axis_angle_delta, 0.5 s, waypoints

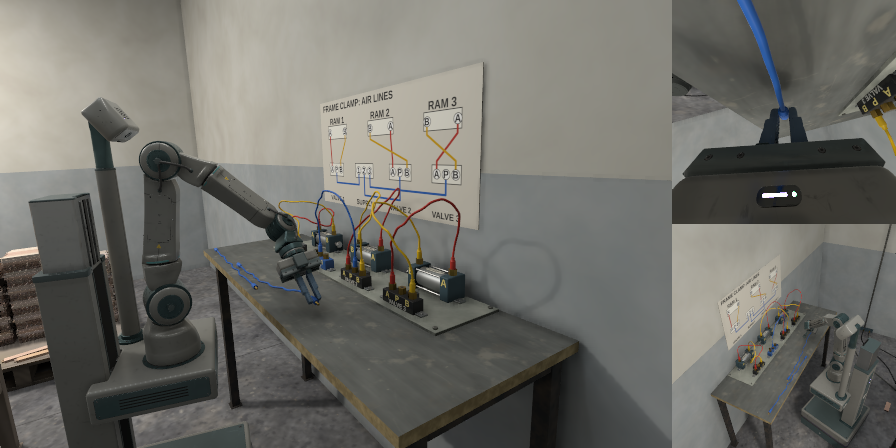R 434 -177 51, 22 -63 -74, 97 15 16, 13. Base. Camera 226 -1091 429, 29 94 -20, 95 -30 -4

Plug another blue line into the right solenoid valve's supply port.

position: 6.1 -1.8 3.6; rotation: 0.62 -0.67 -0.42 34.8; gripper: 0.0
base: 0.0 0.0 0.0
